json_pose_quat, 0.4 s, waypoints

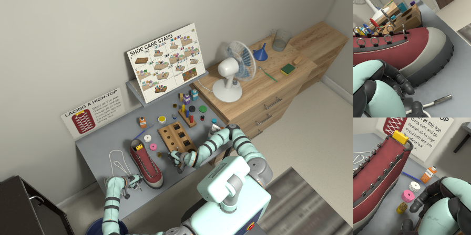R 449 -21 144, 11 26 -96, 99 -6 10, 5, tips 15 27 90, 15 52 91, 5 36 62. L 497 177 22, -15 -11 -98, -21 97 -7, 6, tips 15 -26 90, 15 -53 92, 5 -37 62. Base. Camera -18 365 1505, 42 -36 -83, -62 -78 3
{"right": {"position": [0.449, -0.021, 0.144], "rotation": [0.057, -0.717, -0.682, -0.132], "gripper": 0.005, "thumb": [0.015, 0.027, 0.090], "index": [0.015, 0.052, 0.091], "middle": [0.005, 0.036, 0.062]}, "left": {"position": [0.497, 0.177, 0.022], "rotation": [0.083, 0.104, -0.990, 0.046], "gripper": 0.006, "thumb": [0.015, -0.026, 0.090], "index": [0.015, -0.053, 0.092], "middle": [0.005, -0.037, 0.062]}, "base": [0.000, 0.000, 0.000]}

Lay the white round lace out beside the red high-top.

{"right": {"rotation": [0.057, -0.717, -0.682, -0.131], "thumb": [0.015, 0.026, 0.090], "index": [0.015, 0.053, 0.091], "middle": [0.005, 0.037, 0.062]}, "left": {"position": [0.479, 0.177, 0.008], "rotation": [0.083, 0.111, -0.989, 0.043]}}
